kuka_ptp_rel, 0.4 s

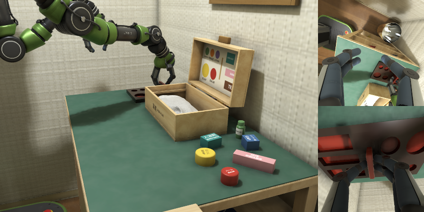R joints -27 42 40 -14 -44 -143, 703 96 43, 0 18 -98, -100 0 0, 11, tips 0 -15 146, 12 14 147, -12 14 147. L joints 8 -2 133 -6 -91 -173, 458 282 192, 0 -1 -100, 96 29 0, 45, tips 0 32 145, 12 -31 146, -12 -31 146. Torso joints 634. Base. Camera 263 -1071 397, 32 88 -34, 94 -34 0

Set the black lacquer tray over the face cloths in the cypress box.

R: PTP_REL {A1 0.00, A2 0.20, A3 -0.51, A4 -0.08, A5 0.30, A6 0.12}
R: GRIP(0.0)
R: SET_thumb({thumb_x 0.0, thumb_y 17.3, thumb_z -9.3})
R: SET_index({index_x 0.0, index_y -13.0, index_z -6.0})
R: SET_middle({middle_x 0.0, middle_y -12.9, middle_z -5.9})
